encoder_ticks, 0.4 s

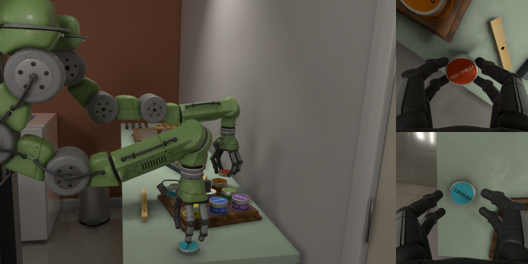R joints -6 -34 85 59 124 142 30, 438 -161 58, 0 -1 -100, -18 98 -1, 64, tips 18 -40 146, 18 40 147, -18 40 147, -18 -40 146. L joints 10 40 36 19 39 -117 -20, 661 305 63, 0 0 -100, -66 75 0, 43, tips 19 29 147, 18 -30 146, -18 -31 146, -18 29 146. Torso joints 721. Base. Camera 274 -1037 515, 19 96 -21, 98 -19 4
1980,1657,3015,2724,3460,3665,2387,64,18,-40,146,18,40,147,-18,40,147,-18,-40,146,2167,2502,2462,2268,2494,716,1819,43,19,29,147,18,-30,146,-18,-31,146,-18,29,146,721,0,0,2048

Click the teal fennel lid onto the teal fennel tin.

1980,1657,3015,2723,3460,3666,2388,64,18,-40,146,18,40,147,-18,40,147,-18,-40,146,2095,2210,2804,2325,2603,538,1889,28,19,21,145,18,-17,143,-18,-18,143,-18,17,143,721,0,0,2048
